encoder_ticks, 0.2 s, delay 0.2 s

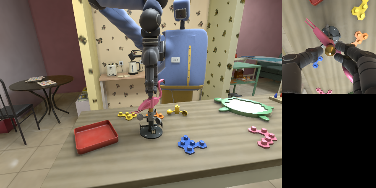R joints 131 32 -124 101 -73 30 -27, 775 -202 206, 1 0 -100, -100 -3 -1, 28, tips 0 -26 177, 15 25 178, -15 24 179. Torso joints 787. Camera 1355 -154 403, -93 -14 -34, -14 99 -4
3534,2407,643,3202,1213,2391,1738,28,0,-26,177,15,25,178,-15,24,179,787

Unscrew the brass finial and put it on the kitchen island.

3500,2422,696,3194,1161,2370,2244,27,0,-25,176,15,24,178,-15,24,178,787
